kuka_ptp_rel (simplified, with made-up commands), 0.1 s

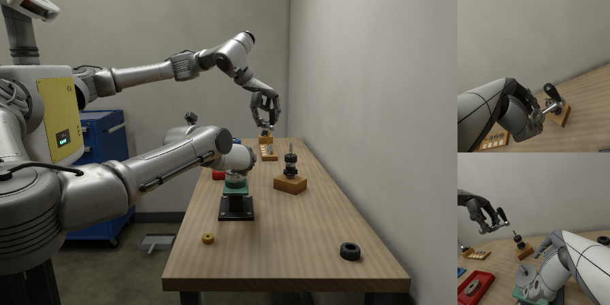R joints 44 66 -44 112 -114 33 -101, 601 -108 150, 5 81 -59, 100 -6 0, 40, tips 12 12 134, 16 89 135, 7 47 72, -11 45 64. L joints 90 42 -65 82 -119 85 -113, 719 62 233, 1 0 -100, -99 -16 -1, 23, tips 15 -30 134, 26 -70 135, 7 -68 135, -11 -47 60. Torso joints 711. Camera 523 -889 413, 7 96 -28, 100 -9 -3

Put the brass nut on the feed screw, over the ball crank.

R: PTP_REL {A1 0.94, A2 2.14, A3 -0.51, A4 0.80, A5 1.68, A6 1.90, A7 -1.93}
R: GRIP(35.0)
R: SET_thumb({thumb_x -0.2, thumb_y -1.2, thumb_z 0.0})
L: PTP_REL {A1 -0.93, A2 -1.28, A3 1.30, A4 2.19, A5 -0.90, A6 0.78, A7 0.60}
L: GRIP(7.6)
SET_torso({t1 2.1})
